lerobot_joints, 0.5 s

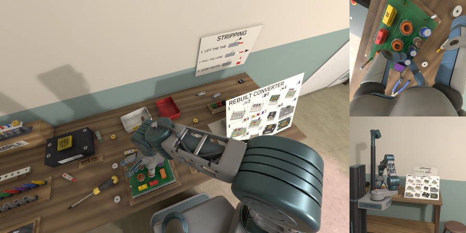R joints -38 -89 22 104 -5 50 55, -74 409 80, -9 2 -100, 23 97 0, 12, tips 0 -17 157, 119 0 142, 0 15 156, -122 0 139. Torso joints 578. Base. Head 70 58. Camera -36 227 696, 18 50 -85, 94 -34 0
{"j1.pos": -38.4, "j2.pos": -89.5, "j3.pos": 22.3, "j4.pos": 103.6, "j5.pos": -4.8, "j6.pos": 50.0, "j7.pos": 54.9, "grip.pos": 8, "thumb_x.pos": 0.0, "thumb_y.pos": -16.6, "thumb_z.pos": 156.6, "index_x.pos": 119.4, "index_y.pos": 0.0, "index_z.pos": 141.9, "middle_x.pos": 0.0, "middle_y.pos": 14.6, "middle_z.pos": 156.4, "ring_x.pos": -122.5, "ring_y.pos": 0.0, "ring_z.pos": 138.9, "t1.pos": 578.1, "forward.pos": 0.0, "left.pos": 0.0, "turn_left.pos": 0.0, "pan.pos": 69.9, "tilt.pos": 58.0}

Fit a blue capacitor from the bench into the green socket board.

{"j1.pos": -38.9, "j2.pos": -88.0, "j3.pos": 23.4, "j4.pos": 103.1, "j5.pos": -6.6, "j6.pos": 50.1, "j7.pos": 45.2, "grip.pos": 0, "thumb_x.pos": 0.0, "thumb_y.pos": -6.5, "thumb_z.pos": 151.7, "index_x.pos": 119.5, "index_y.pos": 0.0, "index_z.pos": 141.8, "middle_x.pos": 0.0, "middle_y.pos": -1.0, "middle_z.pos": 148.0, "ring_x.pos": -122.5, "ring_y.pos": 0.0, "ring_z.pos": 138.8, "t1.pos": 577.8, "forward.pos": 0.1, "left.pos": 0.0, "turn_left.pos": 0.0, "pan.pos": 69.8, "tilt.pos": 58.0}
